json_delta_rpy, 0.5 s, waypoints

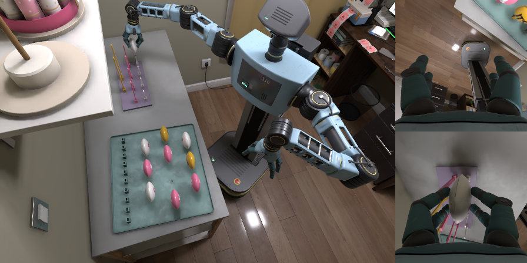R 213 -794 187, 18 -8 -98, -86 47 -20, 33, tips 19 -25 130, 19 24 131, -19 24 130, -19 -25 131. L 345 222 320, 0 0 -100, 0 -100 0, 112, tips 19 66 131, 19 -66 131, -19 -66 131, -19 66 131. Base. Camera 802 298 1157, -38 -35 -86, -71 70 3

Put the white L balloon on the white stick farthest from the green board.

{"right": {"position": {"x": 0.4, "y": 0.3, "z": -13.9}, "grip": 0.16, "thumb": {"thumb_x": -0.3, "thumb_y": 7.0, "thumb_z": -1.4}, "index": {"index_x": 1.0, "index_y": -11.1, "index_z": -3.0}, "middle": {"middle_x": 1.0, "middle_y": -12.0, "middle_z": -3.8}, "ring": {"ring_x": 1.0, "ring_y": 12.0, "ring_z": -3.0}}, "left": {"position": {"x": -0.1, "y": 0.1, "z": 0.0}}, "base": {"forward": 0.0, "left": 0.1, "turn_left": 0.0}}
